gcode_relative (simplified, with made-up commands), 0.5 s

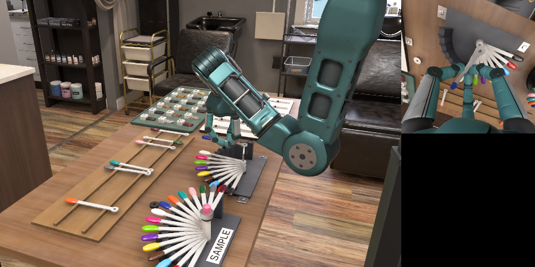R 296 -209 989, -1 -13 -99, 35 93 -13, 7, tips 0 -16 152, 8 5 150, -8 5 150. Base. Camera 208 641 1401, 16 -90 -42, -98 -18 0

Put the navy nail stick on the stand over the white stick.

G91 G1 X0.2 Y0.9 Z0.1 A0.0 B0.0 C0.0 S0.0
